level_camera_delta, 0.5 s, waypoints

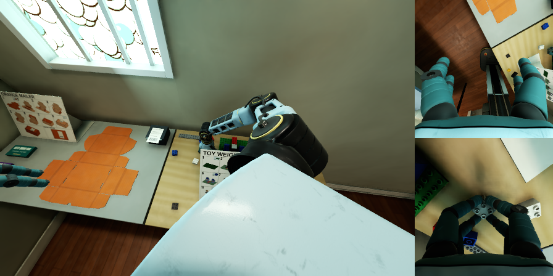R -2 761 436, 0 100 0, -73 0 -68, 3, tips 20 -9 130, 19 10 130, -19 11 130, -19 -12 130. L -413 297 55, 0 100 0, 62 0 79, 112, tips 19 66 131, 19 -66 131, -19 -66 131, -19 66 131. Base. Head -52 54. Camera 1563, 0 81 59, 100 0 0

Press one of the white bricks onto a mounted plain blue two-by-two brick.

R523442502500502500497t499516491i500474484m500473484r500526485 L500500500500500500500 B500500500 E501500
